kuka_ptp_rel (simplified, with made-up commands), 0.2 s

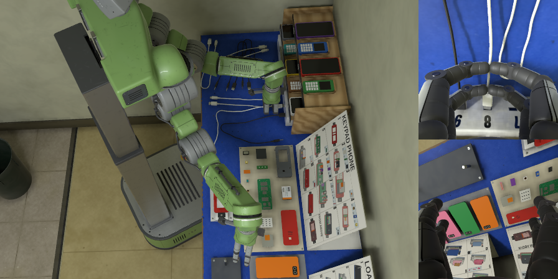R joints 88 -20 82 52 61 -149 -72, 98 -601 1007, 0 0 -100, 70 71 0, 126, tips 18 -74 147, 18 74 147, -18 74 147, -18 -74 147. L joints -38 31 3 56 144 112 66, 479 -122 827, -2 1 -100, 44 90 0, 0, tips 19 8 131, 18 -5 131, -18 -8 131, -18 7 131. Torso joints 790. Base. Camera -124 -968 2527, 17 44 -88, 88 -47 -6

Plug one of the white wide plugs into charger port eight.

R: PTP_REL {A1 0.03, A2 -0.08, A3 0.08, A4 0.03, A5 0.04, A6 -0.04, A7 0.01}
L: PTP_REL {A1 0.34, A2 4.14, A3 -1.22, A4 -4.78, A5 0.25, A6 1.17, A7 0.01}
L: SET_thumb({thumb_x 0.0, thumb_y -0.8, thumb_z -0.7})
L: SET_index({index_x 0.0, index_y 0.8, index_z -0.6})
L: SET_middle({middle_x 0.0, middle_y 0.8, middle_z -0.6})
L: SET_ring({ring_x 0.0, ring_y 0.1, ring_z 0.1})
